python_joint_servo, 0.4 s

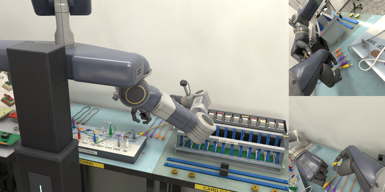R joints 58 57 -77 64 118 -66 -12, 541 -186 122, -30 80 -53, 94 34 -2, 0, tips 14 37 124, 17 56 125, 6 45 63, -10 43 56, -22 42 51. L joints 8 77 -101 68 106 -43 -46, 474 -115 55, 6 -2 -100, 8 100 -1, 5, tips 18 -32 106, 18 -62 108, 6 -44 74, -10 -40 66, -21 -39 60. Torso joints 560. Base. Camera -829 -551 787, 88 28 -39, 31 -95 1
right.servo_j([1.005, 0.988, -1.337, 1.116, 2.062, -1.149, -0.211])
right.gripper.move(0.000)
right.move_thumb(0.014, 0.037, 0.124)
right.move_index(0.017, 0.056, 0.125)
right.move_middle(0.006, 0.045, 0.063)
right.move_ring(-0.010, 0.043, 0.056)
right.move_little(-0.022, 0.042, 0.051)
left.servo_j([0.136, 1.343, -1.761, 1.191, 1.849, -0.755, -0.805])
left.gripper.move(0.005)
left.move_thumb(0.018, -0.032, 0.106)
left.move_index(0.018, -0.062, 0.108)
left.move_middle(0.006, -0.044, 0.074)
left.move_ring(-0.010, -0.040, 0.066)
left.move_little(-0.021, -0.039, 0.060)
torso.move(0.560)
base.move(0.000, 0.000, 0.000)

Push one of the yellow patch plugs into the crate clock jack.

right.move_thumb(0.018, 0.065, 0.112)
right.move_index(0.021, 0.028, 0.111)
right.move_ring(-0.011, 0.042, 0.056)
right.move_little(-0.021, 0.042, 0.051)
left.servo_j([0.131, 1.328, -1.778, 1.176, 1.843, -0.745, -0.713])
left.move_index(0.019, -0.062, 0.108)
left.move_middle(0.007, -0.044, 0.074)
